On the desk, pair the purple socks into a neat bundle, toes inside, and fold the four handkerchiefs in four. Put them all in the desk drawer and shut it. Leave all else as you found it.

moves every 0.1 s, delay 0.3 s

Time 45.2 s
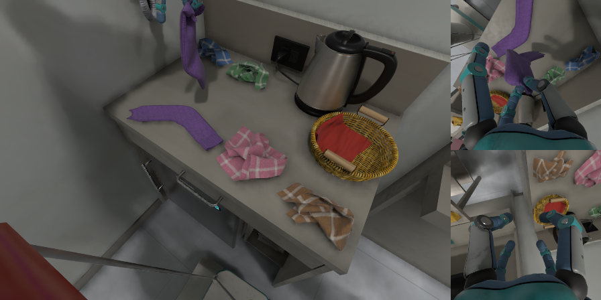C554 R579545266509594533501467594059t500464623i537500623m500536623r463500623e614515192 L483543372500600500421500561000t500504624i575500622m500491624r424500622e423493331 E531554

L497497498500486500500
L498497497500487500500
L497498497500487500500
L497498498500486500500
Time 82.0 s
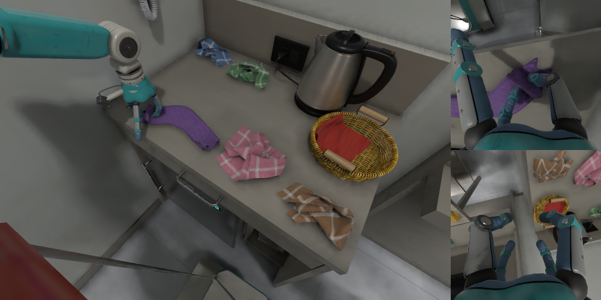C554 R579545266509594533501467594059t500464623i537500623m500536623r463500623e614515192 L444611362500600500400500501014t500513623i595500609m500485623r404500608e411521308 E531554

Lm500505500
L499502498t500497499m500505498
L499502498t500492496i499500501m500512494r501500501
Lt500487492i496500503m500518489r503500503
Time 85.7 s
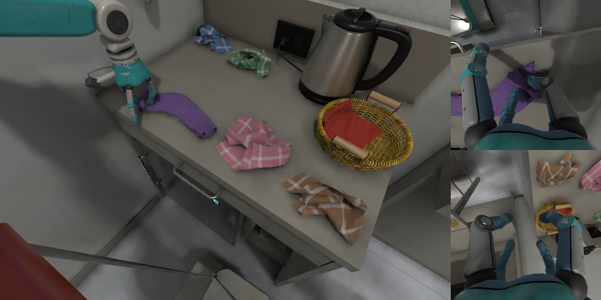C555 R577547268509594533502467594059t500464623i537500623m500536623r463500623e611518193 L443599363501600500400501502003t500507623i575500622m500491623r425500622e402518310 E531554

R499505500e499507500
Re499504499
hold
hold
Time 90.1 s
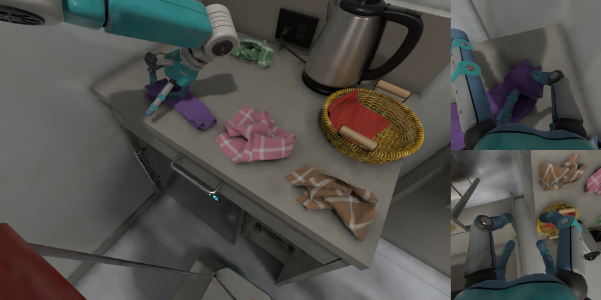C555 R578548266510594532502467594059t500464623i537500623m500536623r463500623e611520191 L460590361430571511430429512023t500519623i596500609m500482623r407500611e444518318 E531554

Li494500505m500509496r502500502
Lt500498499i494500505m500504499r504500503
Lt500501501i495500504m500499501
Lm500497502r501500501
Lt500502501i499500501m500497502
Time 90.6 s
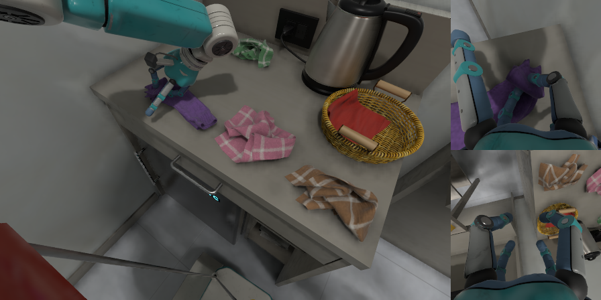C555 R578548266510594532502467594059t500464623i537500623m500536623r463500623e611520191 L460590361430571511430429512009t500513621i593500612m500490619r408500612e444518318 E531554

Lt500501501i501500499
Li502500498m500498501r498500498
Li503500497r497500497
hold
L501497499i505500496r496500496
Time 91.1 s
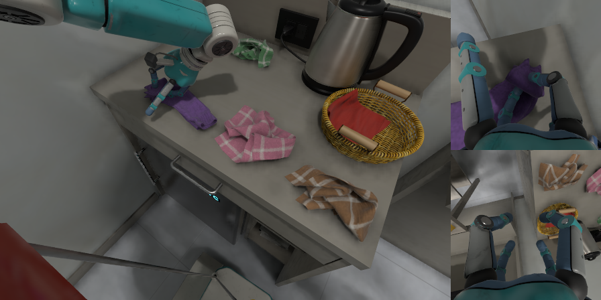C555 R578548266510594532502467594059t500464623i537500623m500536623r463500623e611520191 L460590361430571511430429512014t500515622i590500614m500487622r410500614e444518318 E531554

L505494499500500498500i506500495r495500496
L508490499500500495500
L509488499500500493500
L508487499499500492500t500503501m500496501r497500497
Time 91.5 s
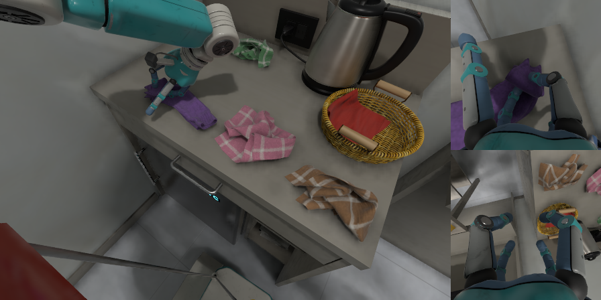C555 R578548266510594532502467594059t500464623i537500623m500536623r463500623e611520191 L460589361430571511430429512015t500515623i589500614m500486622r410500614e444518318 E531554

L504486499498499490500i503500497r497500497
L500486499498498487500
L497485500498498486500t500501500i503500497r498500498
L494486500498498486500i502500498
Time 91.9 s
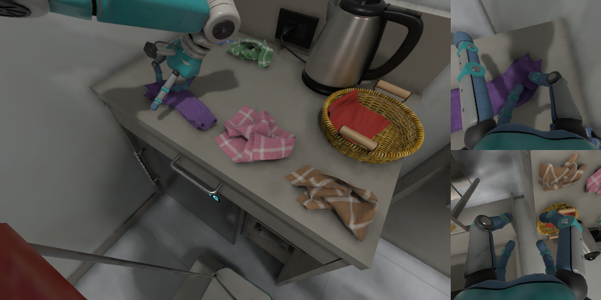C555 R578548266510594532502467594059t500464623i537500623m500536623r463500623e611520191 L464584361439579511422438513018t500516623i592500612m500484623r406500611e440516320 E531554

L493487500498498486500i502500498
L492488500498498486500i502500498r498500498
L491490500498498486500
L490493500498497486500i504500497r498500498
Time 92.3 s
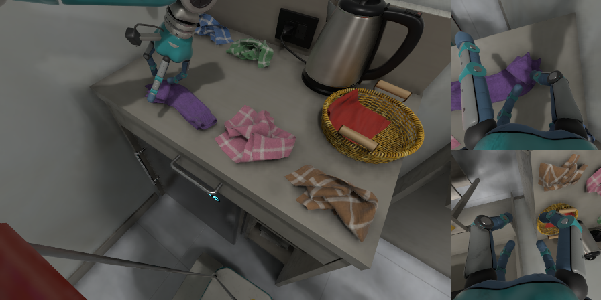C555 R578548266510594532502467594059t500464623i537500623m500536623r463500623e611520191 L463579361457590506411456512022t500518623i591500613m500482623r407500612e427515321 E531554

L490495501499498486500r496500496
L489497501499499486500
L488499500499498486500i503500497
L486499500499498486500i503500497
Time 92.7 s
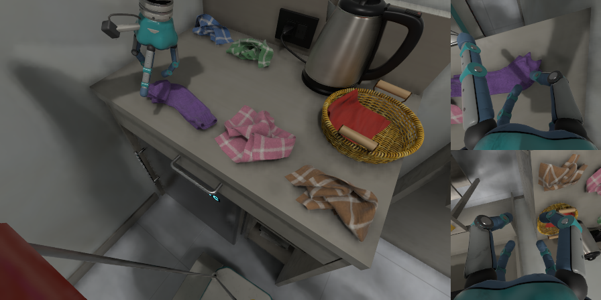C555 R578548266510594532502467594059t500464623i537500623m500536623r463500623e611520191 L460576361477597503403477510022t500518623i591500613m500482623r409500613e414514319 E531554

L484500501499499486500i503500497
L483500501499499486500i502500498
L484500501499499487500
L485501501499499489500
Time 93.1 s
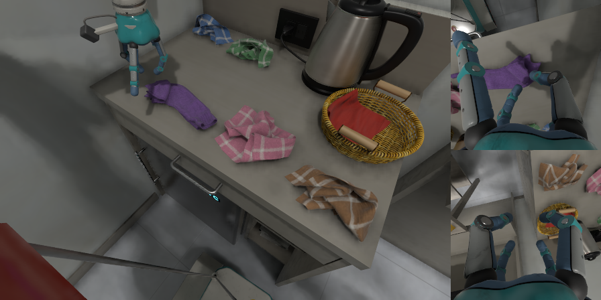C555 R578548266510594532502467594059t500464623i537500623m500536623r463500623e611520191 L455575362498600501400498508022t500518623i593500611m500482623r408500612e403513314 E531554

L488501500499499491500i502500498
L492501500499500494500i502500498
L496500500i502500498
Li502500498
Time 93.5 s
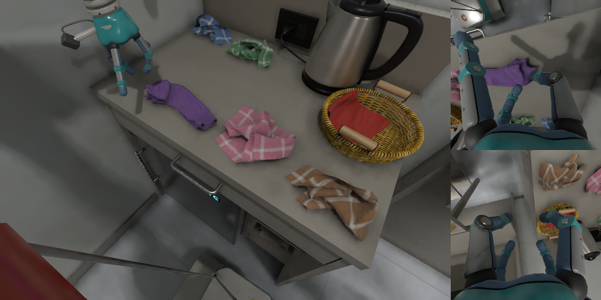C555 R578548266510594532502467594059t500464623i537500623m500536623r463500623e612520191 L448576362517599499402517506022t500518623i592500612m500482623r408500612e393512309 E531554

hold
hold
L500502500500500499500i504500497
L501506501
L502511502500501499500
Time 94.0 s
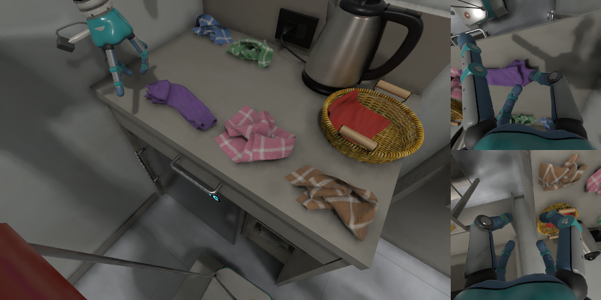C555 R578548266510594532502467594059t500464623i537500623m500536623r463500623e611520191 L447577362520598499402520506022t500518623i590500614m500482623r408500612e391512307 E531554

L502514502500502498500i503500497
L502516502500502498500i503500497
L502518502500501498500i503500497
L502517501
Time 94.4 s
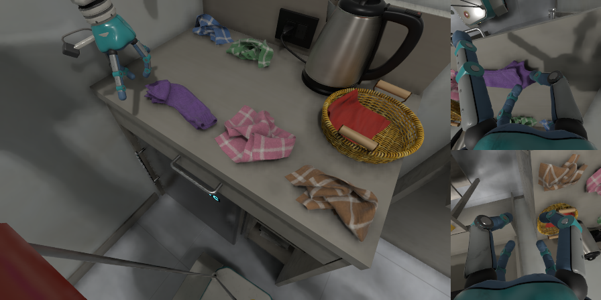C555 R578548266510594532502467594059t500464623i537500623m500536623r463500623e612520191 L448581363522598498403522507022t500518623i593500611m500482623r408500612e393513307 E531554

L502515500i503500497
L501512499i503500497
L501508499
L501504499
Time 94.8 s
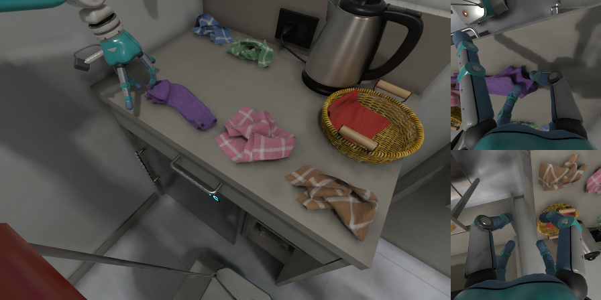C555 R578548266510594532502467594059t500464623i537500623m500536623r463500623e611520191 L449588364524597498403524509022t500518623i593500612m500482623r408500612e397517307 E531554

Li506500495
hold
Li503500497
Li502500498
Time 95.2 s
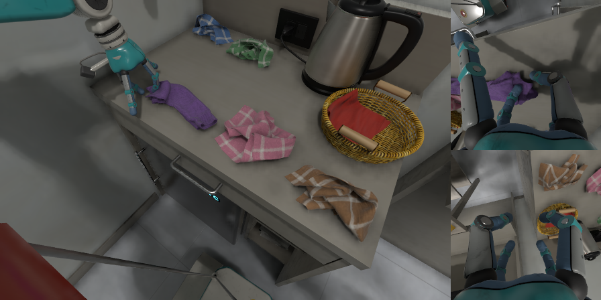C555 R578548266510594532502467594059t500464623i537500623m500536623r463500623e611520191 L449592364524597498403524509022t500518623i592500612m500482623r408500612e399518307 E531554

L501498500
L503498499i502500498
L506499499i503500497
L507499499501501500500
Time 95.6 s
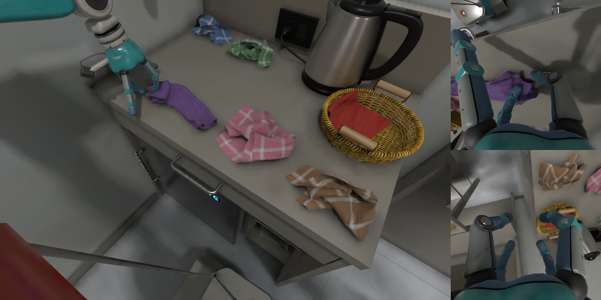C555 R578548266510594532502467594059t500464623i537500623m500536623r463500623e611520191 L449592364524597498403524509022t500518623i594500610m500482623r408500612e399518307 E531554

L507499499
L507498499i502500498
L506495500
L506493500
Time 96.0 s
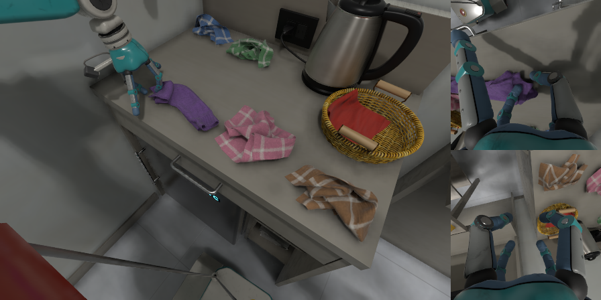C555 R578548266510594532502467594059t500464623i537500623m500536623r463500623e611520191 L452592364524597499403524509022t500518623i594500610m500482623r408500612e400519307 E531554

L506492500
L506491499
L506492499
L506493499
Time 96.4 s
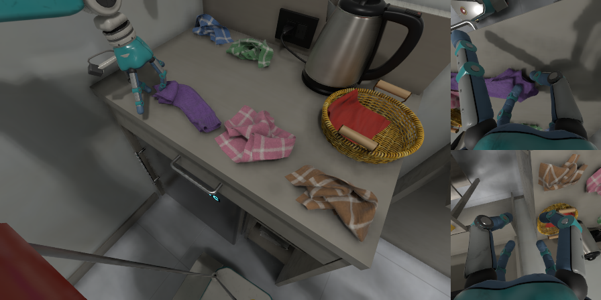C555 R578548266510594532502467594059t500464623i537500623m500536623r463500623e611520191 L455590364524597499403524510022t500518623i594500611m500482623r408500612e401519308 E531554

L507494499i502500498
L507494499
L507495499
L508496498
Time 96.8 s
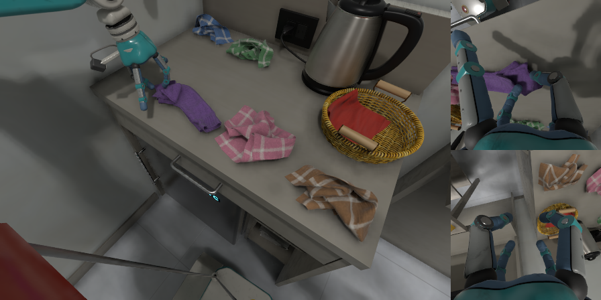C555 R578548266510594532502467594059t500464623i537500623m500536623r463500623e611520191 L458587364524597499403524510022t500518623i594500611m500482623r408500612e401518308 E531554

L508496498i502500498
L508496499
L508497499
L508497498i502500498
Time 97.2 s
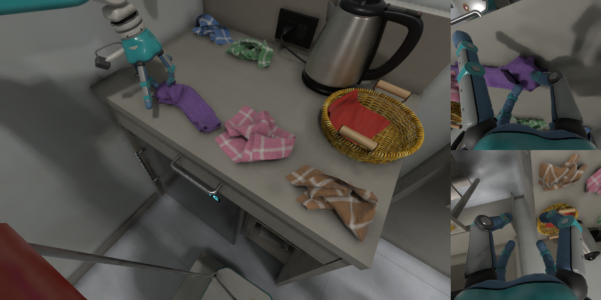C555 R578548266510594532502467594059t500464623i537500623m500536623r463500623e611520191 L461586363524597498403524510022t500518623i593500612m500482623r408500612e402518309 E531554

L508497498i504500496
L508498498
L508499497
L508499497
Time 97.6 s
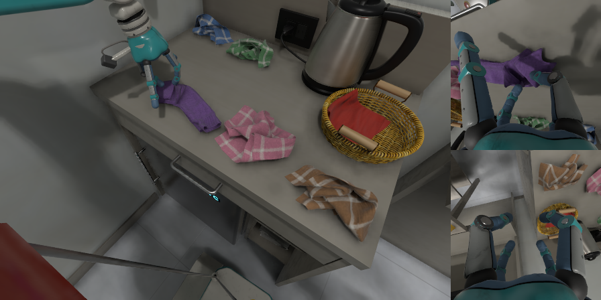C555 R578548266510594532502467594059t500464623i537500623m500536623r463500623e611520191 L465585363524597499403524509022t500518623i592500613m500482623r408500612e404519310 E531554

L508499497
L507499497
L507500497
L508501497
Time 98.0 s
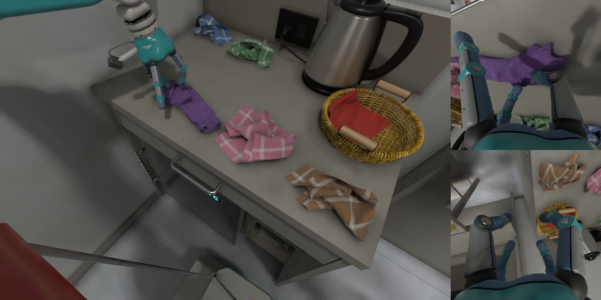C555 R578548266510594532502467594059t500464623i537500623m500536623r463500623e611520191 L468585362524597498403524510022t500518623i592500612m500482623r408500612e406519310 E531554

L508501497
L508501496
L507501496
L507500496
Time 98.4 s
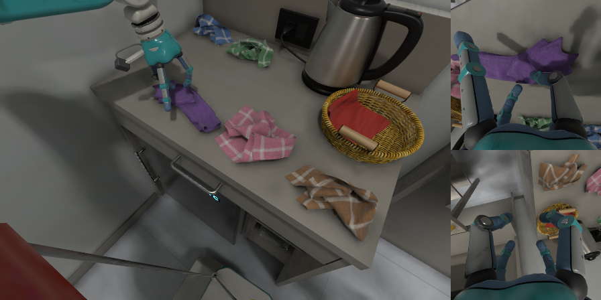C555 R578548266510594532502467594059t500464623i537500623m500536623r463500623e611520191 L472586360524597498403524510022t500518623i592500612m500482623r408500612e408520310 E531554

L507499496
L507499496
L507500496
L506500496
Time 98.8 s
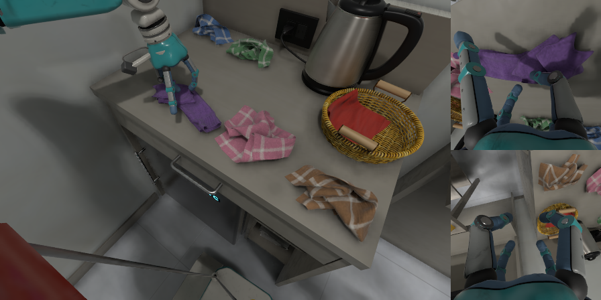C555 R578548266510594532502467594059t500464623i537500623m500536623r463500623e611520191 L475587359524597498403524510022t500518623i592500612m500482623r408500612e410521310 E531554

L505499497
L503499497
L501499498
hold
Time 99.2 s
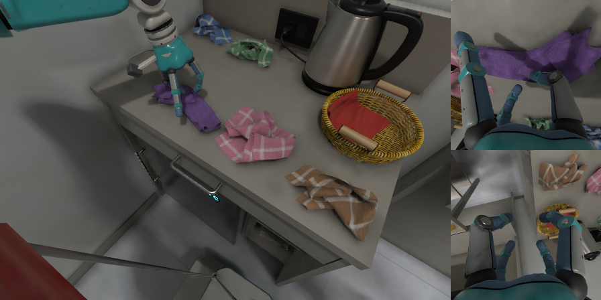C555 R578548266510594532502467594059t500464623i537500623m500536623r463500623e611520191 L478587357524597498403524510022t500518623i592500612m500482623r408500612e412522310 E531554

hold
L498493500
L496487500
L494483500
L491482500
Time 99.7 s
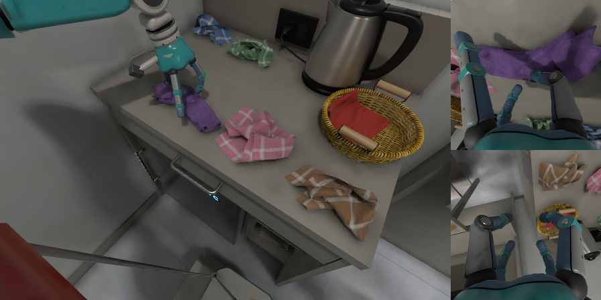C555 R578548266510594532502467594059t500464623i537500623m500536623r463500623e611520191 L479587357524597498403524510022t500518623i592500612m500482623r408500612e412522310 E531554

L489487501
L486493502
L484497502
L481499503
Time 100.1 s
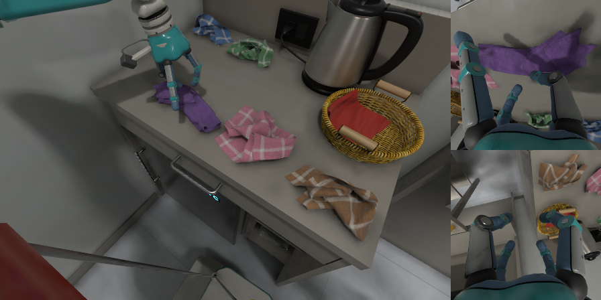C555 R578548266510594532502467594059t500464623i537500623m500536623r463500623e611520191 L476581357524597499403524510022t500518623i592500612m500482623r408500612e409520311 E531554

L480499504
L478499504
L476500504
L474500505
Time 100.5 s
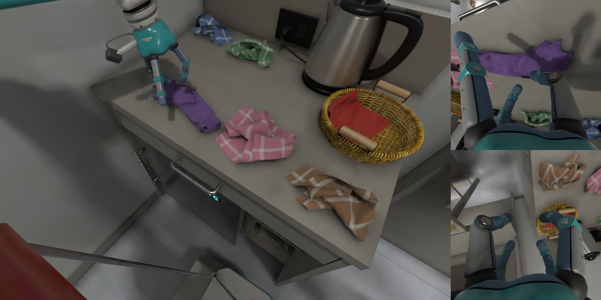C555 R578548266510594532502467594059t500464623i537500623m500536623r463500623e611520191 L471579358524597498403524510022t500518623i592500612m500482623r408500612e404518310 E531554

L474501505
L475501506
L480501504
L485500503
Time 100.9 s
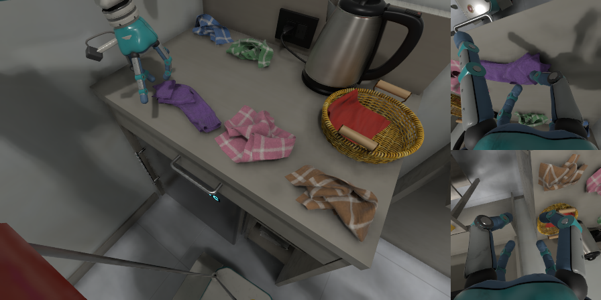C555 R578548266510594532502467594059t500464623i537500623m500536623r463500623e611520191 L459580360524597498403524510022t500518623i592500612m500482623r408500612e398516308 E531554

L491499501
L497499500
hold
hold
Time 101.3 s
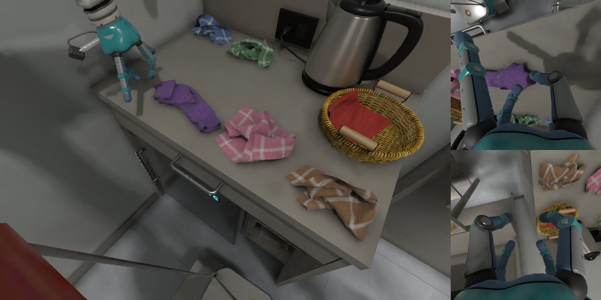C555 R578548266510594532502467594059t500464623i537500623m500536623r463500623e612520191 L451580363524597499403524510022t500518623i592500612m500482623r408500612e394514307 E531554

L503500500
L506502500499500500500
L509505500
L510507500
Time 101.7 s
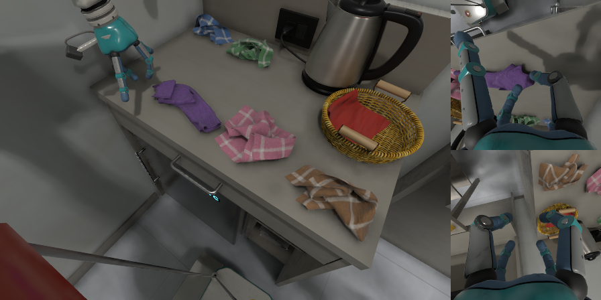C555 R578548266510594532502467594059t500464623i537500623m500536623r463500623e611520191 L449581363524597499403524510022t500518623i592500612m500482623r408500612e393514307 E531554

L508509500
L506511499
L504511500
L502511500
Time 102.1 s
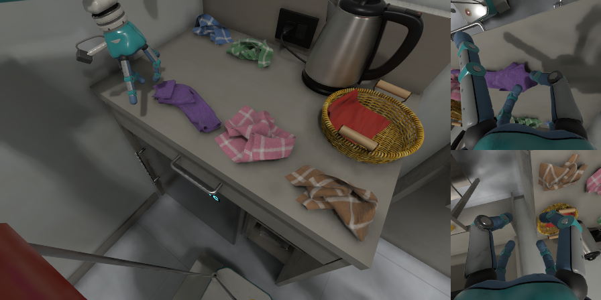C555 R578548266510594532502467594059t500464623i537500623m500536623r463500623e611520191 L453584363524597498403524509022t500518623i592500612m500482623r408500612e397516308 E531554

L501509499
L500506499
L500503500
hold
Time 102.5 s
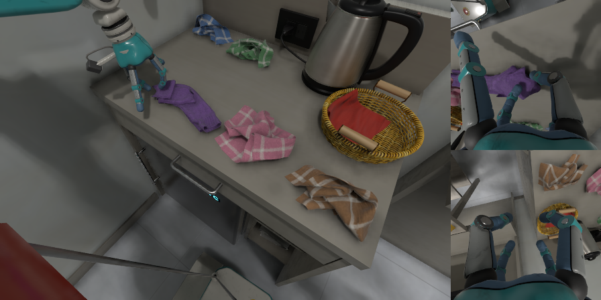C555 R578548266510594532502467594059t500464623i537500623m500536623r463500623e611520191 L455589363524597497403524509022t500518623i592500612m500482623r408500612e400518308 E531554

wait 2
L501498499
L502499499
L504499499
L505499499
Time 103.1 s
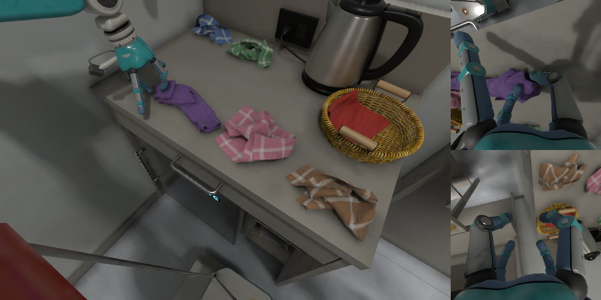C555 R578548266510594532502467594059t500464623i537500623m500536623r463500623e611520191 L455591363524597498403524509022t500518623i592500612m500482623r408500612e401519308 E531554

L505498499
L505498499
L506499499
L506499499
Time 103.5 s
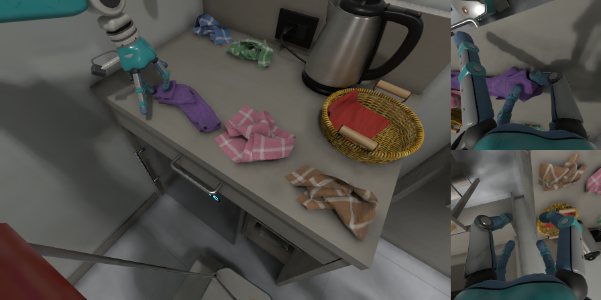C555 R578548266510594532502467594059t500464623i537500623m500536623r463500623e611520191 L457591363524597498403524509022t500518623i592500612m500482623r408500612e402519308 E531554

L505499499
L506498498
L506498498
L506498499
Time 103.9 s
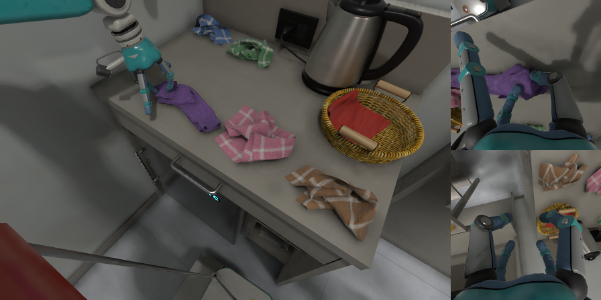C555 R578548266510594532502467594059t500464623i537500623m500536623r463500623e611520191 L459591363524597498403524509022t500518623i592500612m500482623r408500612e403520308 E531554

L505498499
L504497499
L504497499
L503498499
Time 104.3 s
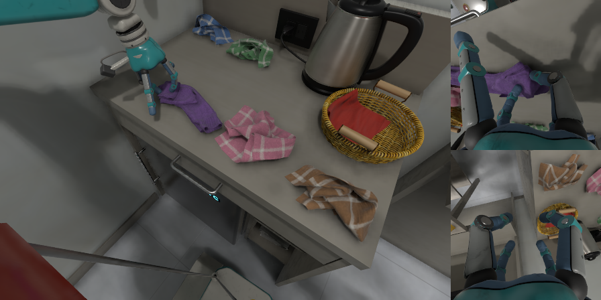C555 R578548266510594532502467594059t500464623i537500623m500536623r463500623e611520191 L462590362524597498403524509022t500518623i592500612m500482623r408500612e405520309 E531554

hold
hold
hold
L500498500500500499500
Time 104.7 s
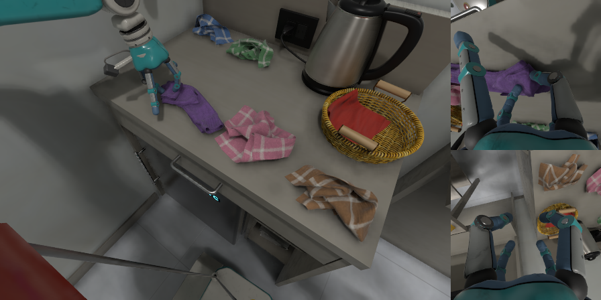C555 R578548266510594532502467594059t500464623i537500623m500536623r463500623e611520191 L464590362524597498403524509022t500518623i592500612m500482623r408500612e405520309 E531554

L501498500499500497500
L502498500499500495500
L503498499500501494500
L503498499500501494500
L503497499499501493500
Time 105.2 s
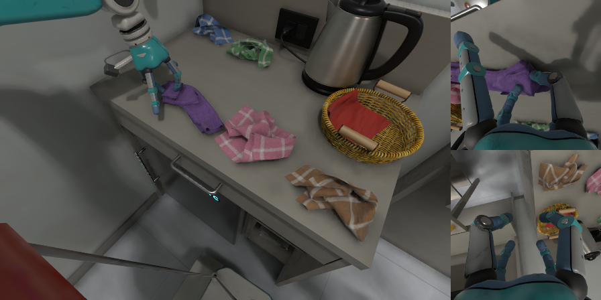C555 R578548266510594532502467594059t500464623i537500623m500536623r463500623e611520191 L464590362526597497404526509022t500518623i592500612m500482623r408500612e405520309 E531554

L503497500499501493500
L504498499500501493500
L504498499500501494500
L504498498499501496500
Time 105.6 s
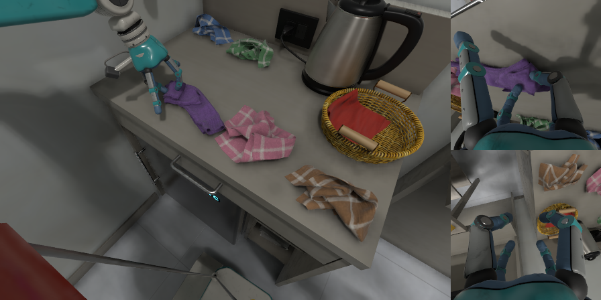C555 R578548266510594532502467594059t500464623i537500623m500536623r463500623e611520191 L466589362535594496407535510022t500518623i592500612m500482623r408500612e405521308 E531554

L505497499
L506497499
L505497498
L504498498
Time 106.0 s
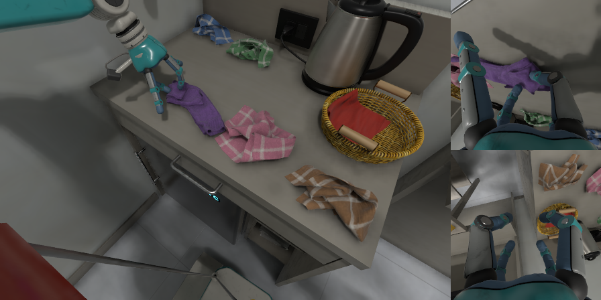C555 R578548266510594532502467594059t500464623i537500623m500536623r463500623e612520191 L468589362543590494411543511022t500518623i592500612m500482623r408500612e405522307 E531554

L504498499
L505498499
L504498499
L502498499
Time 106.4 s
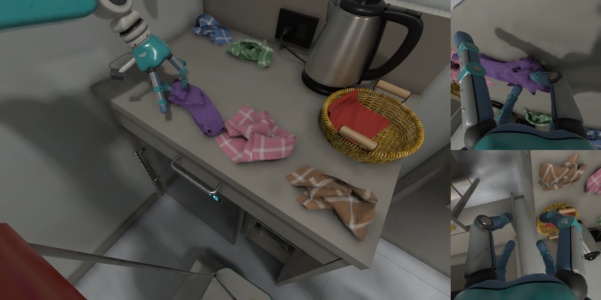C555 R578548266510594532502467594059t500464623i537500623m500536623r463500623e611520191 L470588361543590494411544511022t500518623i592500612m500482623r408500612e405522307 E531554

hold
hold
hold
L501498499
